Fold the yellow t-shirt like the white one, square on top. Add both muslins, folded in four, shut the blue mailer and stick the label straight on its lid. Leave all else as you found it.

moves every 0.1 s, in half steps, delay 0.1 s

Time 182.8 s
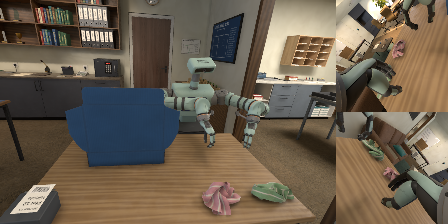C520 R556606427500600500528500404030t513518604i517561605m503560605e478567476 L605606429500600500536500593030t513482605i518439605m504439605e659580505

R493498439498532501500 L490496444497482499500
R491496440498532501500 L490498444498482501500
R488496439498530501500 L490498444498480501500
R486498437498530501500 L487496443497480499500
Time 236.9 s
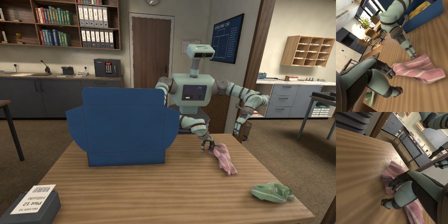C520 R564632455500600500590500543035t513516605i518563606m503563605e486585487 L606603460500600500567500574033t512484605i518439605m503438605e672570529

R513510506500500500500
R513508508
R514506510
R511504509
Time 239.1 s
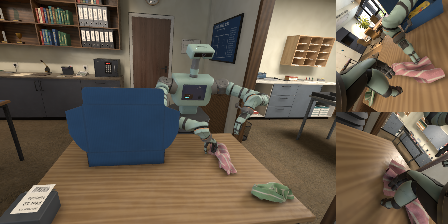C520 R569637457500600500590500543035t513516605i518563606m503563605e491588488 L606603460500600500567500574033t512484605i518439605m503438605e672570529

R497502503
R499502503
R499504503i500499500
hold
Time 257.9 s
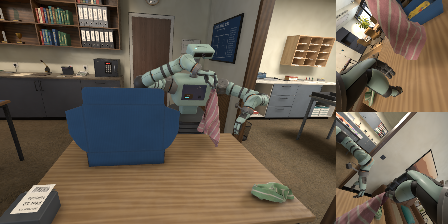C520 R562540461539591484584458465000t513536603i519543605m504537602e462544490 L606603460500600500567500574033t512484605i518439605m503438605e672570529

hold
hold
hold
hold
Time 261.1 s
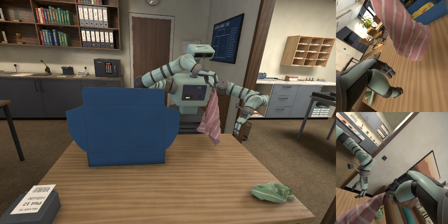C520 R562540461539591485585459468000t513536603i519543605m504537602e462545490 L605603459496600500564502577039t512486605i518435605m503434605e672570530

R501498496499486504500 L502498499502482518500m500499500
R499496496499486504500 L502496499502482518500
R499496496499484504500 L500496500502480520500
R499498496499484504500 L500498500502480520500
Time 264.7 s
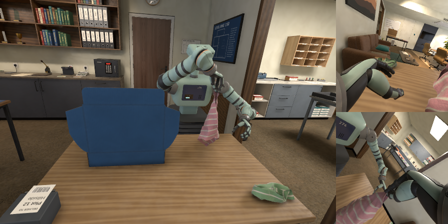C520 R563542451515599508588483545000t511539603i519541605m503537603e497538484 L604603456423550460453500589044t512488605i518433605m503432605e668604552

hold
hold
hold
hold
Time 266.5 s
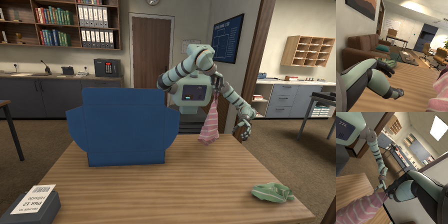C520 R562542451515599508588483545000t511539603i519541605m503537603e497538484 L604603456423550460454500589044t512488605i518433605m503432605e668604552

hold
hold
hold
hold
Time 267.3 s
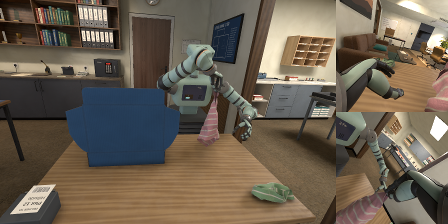C520 R563542452515599508588483545000t511539603i519541605m503537603e497540483 L604603454421550464459500591044t512488605i518433605m503432605e669602550

R494498521 L497492472499522503500
R494498521500498500500 L496490474499522503500
R496498520 L494492477499522503500
R496496520 L492492477499522503500
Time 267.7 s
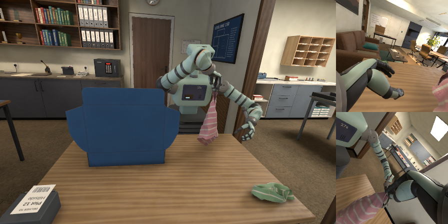C520 R562542456515599508587483546000t511539603i519541605m503537603e494543483 L603602448415548478475500597044t512488605i518433605m503432605e672593544

R496498520 L491492480501522502500
R494498521 L490492482501524502500
R494496521 L487494487499524503500
R496496520 L484494490499522503500
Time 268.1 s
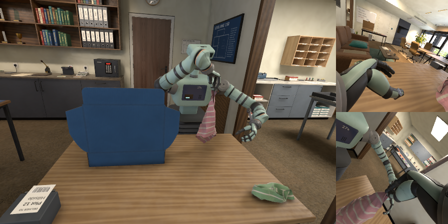C520 R562542460515599507587483546000t511539603i519541605m503537603e492544483 L602601443411546493492499600044t512488605i518433605m503432605e670589537

R496498520 L484496495499522503500
R496498520502500499500 L482496497499524503500
R496496520 L480496498501524502500
R496496520 L480496498501522502500
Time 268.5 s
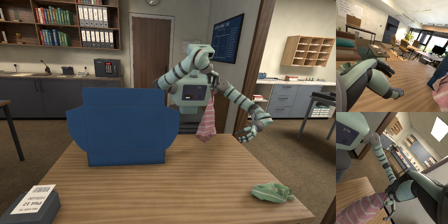C520 R561542464515598508587483546000t511539603i519541605m503537603e489546482 L598601442411544509510500600044t512488605i518433605m503432605e665592532

R496498520 L478496499501522502500
R496498520 L475496500501522502500
R496496520 L473498502501522502500
R496496520 L470498504501522502500
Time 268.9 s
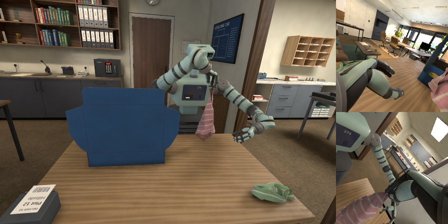C520 R561542468515598508587483546000t511539603i519541605m503537603e487547483 L593600442413542525527500596044t512488605i518433605m503432605e658592525

R498498520 L468498504501522502500
R498498520 L468496504501522502500
R496496520 L466496507501522502500
R496496520 L463498510501522502500
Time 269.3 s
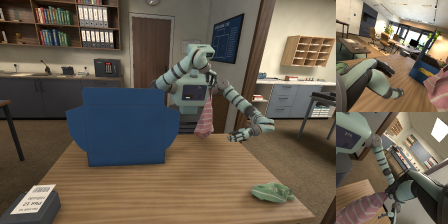C520 R561542472515598508587483546000t511539603i519541605m503537603e485548483 L587601443417540540543500590044t512488605i518433605m503432605e651592519

R496498520 L462498513501522502500
R498498520 L463496514501522502500
R497496516 L468496513503518501500
R497496511 L477496512501514502500
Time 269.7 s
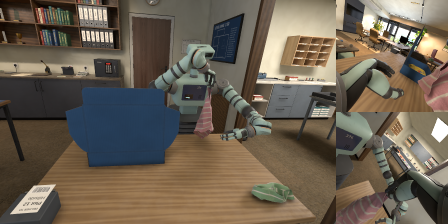C520 R560542476515598508587483546000t511539603i519541605m503537603e484548483 L579601446424538553558500582044t512488605i518433605m503432605e644590513

L486498509
hold
R501498504
hold
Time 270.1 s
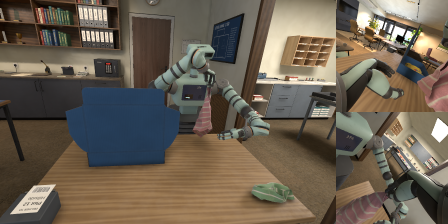C520 R560542476516598508587482546000t511539603i519541605m503537603e483548483 L577601447427538557561500579044t512488605i518433605m503432605e641590511

hold
hold
hold
hold
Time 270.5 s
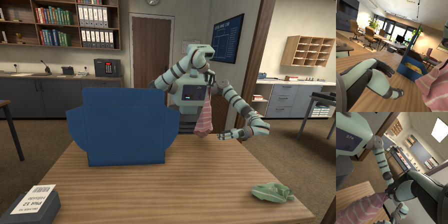C520 R560542476516598508587482546000t511539603i519541605m503537603e483548483 L577601447426538556561500579044t512488605i518433605m503432605e641590511

hold
hold
hold
hold
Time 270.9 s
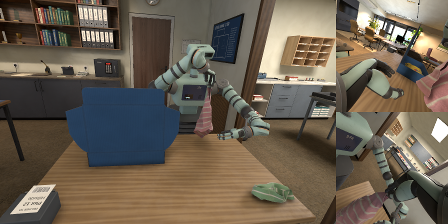C520 R560542476516598508587482546000t511539603i519541605m503537603e483548483 L577601447426538556561500579044t512488605i518433605m503432605e641590511

hold
hold
hold
hold
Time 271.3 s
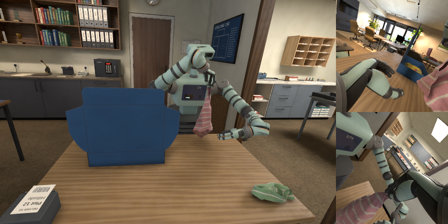C520 R560542476516598508587482546000t511539603i519541605m503537603e483548483 L577601447426538556561500579044t512488605i518433605m503432605e641590511

hold
hold
hold
hold
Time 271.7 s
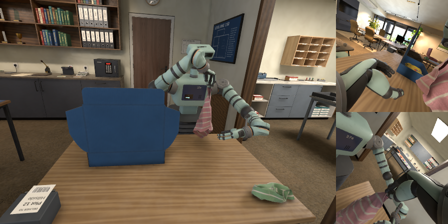C520 R560542476516598508587482546000t511539603i519541605m503537603e483548483 L577601447426538556561500579044t512488605i518433605m503432605e641590511

hold
hold
hold
hold
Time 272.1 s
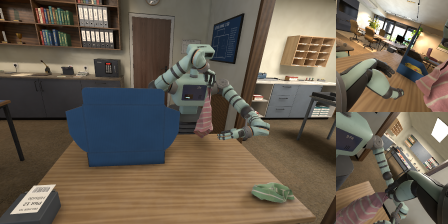C520 R560542476516598508587482546000t511539603i519541605m503537603e483548483 L577601447426538556561500579044t512488605i518433605m503432605e641590511

hold
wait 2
L499490509499494498500t500495500i500505500m500505500
L499486515499488498500
R499496504 L499480522500482500500t500495500i500505500m500505500
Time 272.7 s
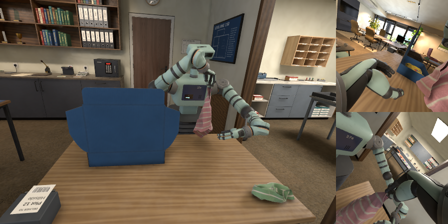C520 R560542476516598508587482546000t511539603i519541605m503537603e483548483 L577600447426538555560500580042t512488605i518433605m503433605e642590512

L499476528500476500500i500501500m500501500
L497474530499474498500t501491498i500505499m500503499
L497474530499474498500t500498500i500501500m500501500
L497474530500474500500t501492498i500506499m500504499
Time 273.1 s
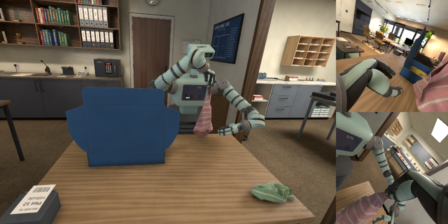C520 R560541477516598508587482546000t511539603i519541605m503537603e483548483 L576596452418539542545500589032t512482604i518438605m503437605e652593520

L497474530500474500500t500503501i500499501m500501501
L496474531500474500500
L496474531499474498500
L496474531499474498500t500502500
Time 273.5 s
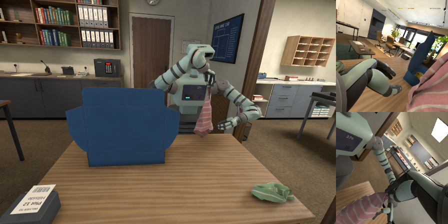C520 R560542476516598508587482546000t511539603i519541605m503537603e483548483 L576591457412540524526500597028t513480604i518440605m503440605e662591528

L495474529500474500500
L496480525500480500500e520476510
L497486518500486500500e513486506
L499490509500492500500m500500499
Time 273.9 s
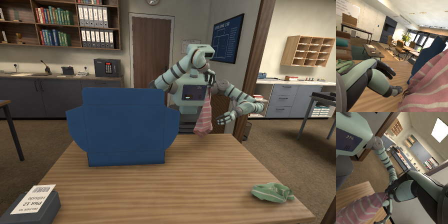C520 R560542477516598508587482546000t511539603i519541605m503537603e483548483 L575586463409541507508500600030t513482604i518439606m503439606e669585533

L497494503
hold
hold
hold
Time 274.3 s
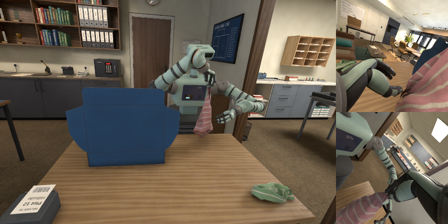C520 R560542476516598508587482546000t511539603i519541605m503537603e483548483 L575585463409541504504500600030t513482604i518439606m503440605e670584533

L493496504500498500500t500498500i500504499m500502500
L485496505501494502500i500503499m500500501
L477496506499492503500t501491499i500507499m500502500
L472496505499490503500t500497500i500502500m500503500
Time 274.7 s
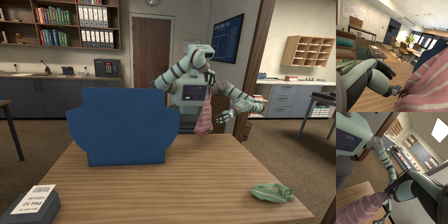C520 R560542477515598508587482546000t511539603i519541605m503537603e483548483 L573585464408540502502500600027t513480604i518442605m503440605e669586533

L471496501499488504500t500494499i500503500m500503499
L471496501499490504500t499502501i500499501m500502500
L471500501t500496500i500502500m500501500
L470502499500498500500t500502500i500499500
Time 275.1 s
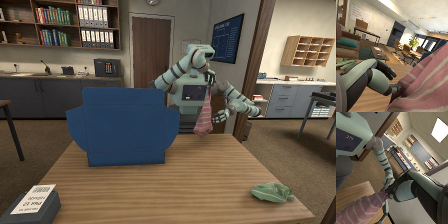C520 R560542477515598508587482546000t511539603i519541605m503537603e483548483 L567585464407537495494500600020t513476604i518444605m503443605e664592531

L475502500t500502500i500499500
L484500501
L492498501
L496498501
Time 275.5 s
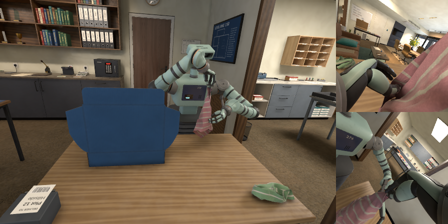C520 R560542476516598508587482546000t511539603i519541605m503537603e483548483 L562586463408538494494500600022t513478604i518444605m503443605e659596528

hold
hold
L499502504
L499506504
L499512504
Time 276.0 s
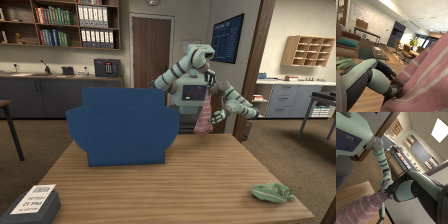C520 R560542477516598508587482546000t511539603i519541605m503537603e483548483 L562587463408538494494500600022t513478604i518444605m503443605e659596528

L498518507
L498518507
L499518504
L499520503
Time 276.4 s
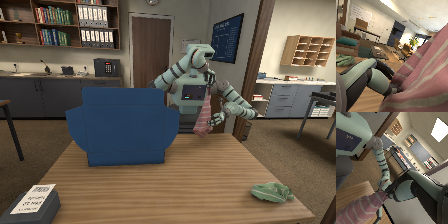C520 R560542477516598508587482546000t511539603i519541605m503537603e483548483 L562591464408538494494500600022t513478604i518444605m503443605e659599530

L499518503
L501518502
L499518504
L499514503
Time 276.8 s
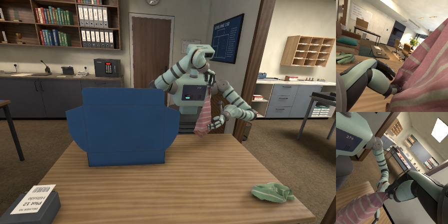C520 R560542476516598508587482546000t511539603i519541605m503537603e483548483 L562596464408538494494500600022t513478604i518444605m503443605e658601532

L499510503
L499504503
hold
hold
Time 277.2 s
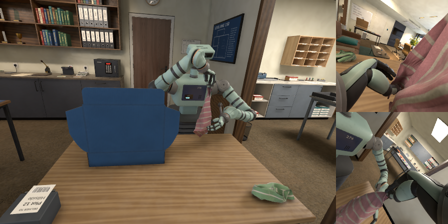C520 R560542477516598508587482546000t511539603i519541605m503537603e483548483 L562598464408538494494500600022t513478604i518444605m503443605e658603533

hold
hold
hold
hold
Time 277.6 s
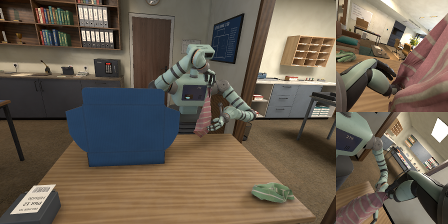C520 R560542477516598508587482546000t511539603i519541605m503537603e483548483 L562598464408538494494500600022t513478604i518444605m503443605e658603533

hold
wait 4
L499498503t500498500i500503500m500502500
L499498504t500495500i500505500m500504500
L499498504m500504500
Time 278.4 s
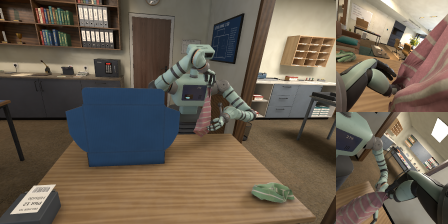C520 R560542477516598508587482546000t511539603i519541605m503537603e483548483 L562598464408538494494500600020t513477604i518445605m503444605e658603533

L498500507t500496500i500505500m500504500
L498500507t500496500i500505500m500505500
L498500507t500496500i500505500
Lt500496500i500506500m500505500
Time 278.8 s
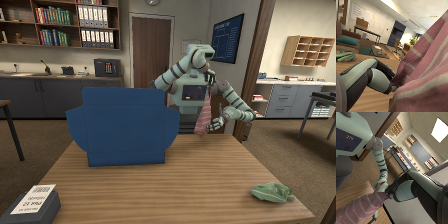C520 R560542477516598508587482546000t511539603i519541605m503537603e483548483 L562599465408538494494500600010t513472604i518451605m503450605e658603534

Lt500496500i500506500m500505500
Lt500496500i500506500m500505500
Lt500496500i500506499m500505500
Lt500496500i500506498m500505500
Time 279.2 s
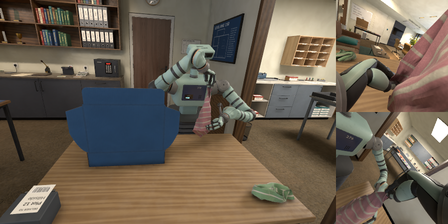C520 R560542477516598508587482546000t511539603i519541605m503537603e483548483 L562599465408538494494500600000t513468605i518456606m503455605e658604534

Lt500494500m500505500
Lt500493500m500505500
Lt501492498i499505498m500502499
Lt502482493i498512495m501506497
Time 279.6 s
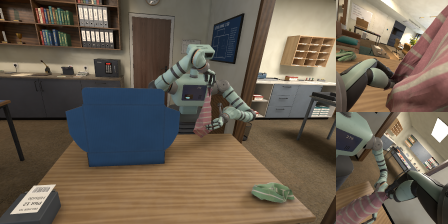C520 R560542477516598508587482546000t511539603i519541605m503537603e483548483 L562599465408538494494500600000t512468606i518458605m503459606e658604534

Lt503472487i497518491m501510494
Lt504470486i497519490m501511494
hold
hold
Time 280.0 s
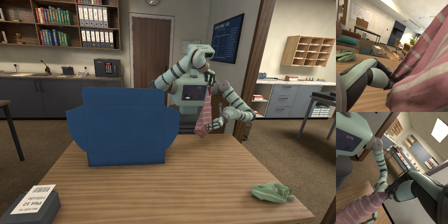C520 R560542477516598508587482546000t511539603i519541605m503537603e483548483 L562599465408538494494500600000t512466605i518460605m504460605e658604534

hold
Lm501509495
hold
hold
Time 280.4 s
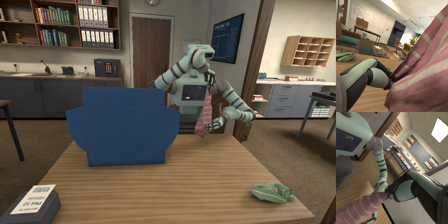C520 R560542477516598508587482546000t511539603i519541605m503537603e483548483 L562599465408538494494500600000t512466605i518460605m503461605e658604534

hold
hold
hold
hold
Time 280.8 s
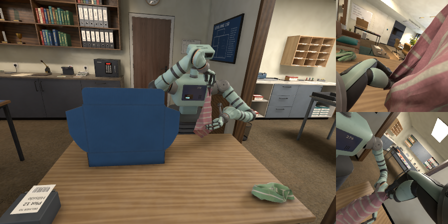C520 R560542477516598508587482546000t511539603i519541605m503537603e483548483 L562599465408538494494500600000t512466605i518460605m503461605e658604534

hold
hold
R499500504 L499494492499512496500
R500504506 L500492481497524492500
R500508506 L503490476497528491500
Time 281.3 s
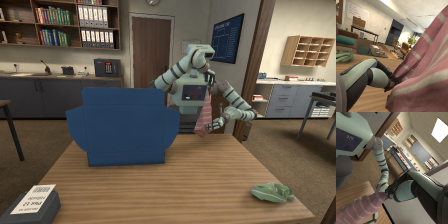C520 R560542477516598508587482546000t511539603i519541605m503537603e483549483 L562599464408539500500501600000t512465605i518460605m503461605e659601532

R501508508 L504488473497528491500
R499506509 L506486473497526491500
R499506509 L506486473496526489500
R501506508 L502488474498526488500
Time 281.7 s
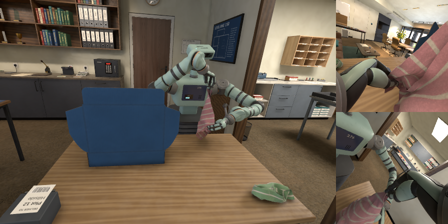C520 R560544478516598508587482546000t511539603i519541605m503537603e483550483 L563597458413546517520502598000t512465605i518460605m503461605e662583523

R501506508 L499488477499528490500
R501506508 L499488477497528491500
R501506508 L501488477497528491500
R501506508 L501488477497528491500
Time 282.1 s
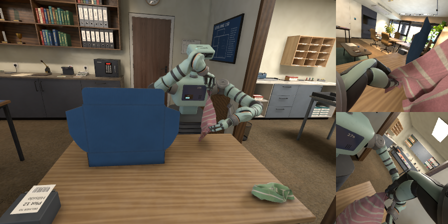C520 R561546479516598508587482546000t511539603i519541605m503537603e482552483 L564595453422553534540501591000t512465605i519460605m503461605e656581516

R501508508 L501486478495528491500t504473487
R506510511 L507482483490526489500
R511512515498498501500 L513476487486524484500
R514514516 L517474488484522482500
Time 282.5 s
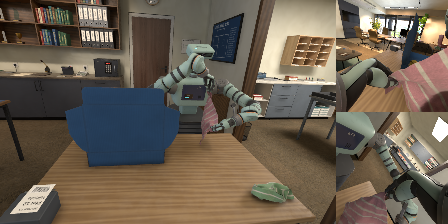C520 R562549481516598508587482546000t511539603i519541605m503537603e482554483 L566593448435561546559502581000t512465605i518460605m503461605e647578509

R516514516 L517474488482522485500
R516514516 L517474488482524485500
R514514516500498500500 L517474488482524483500
R514514516 L517474488482524483500
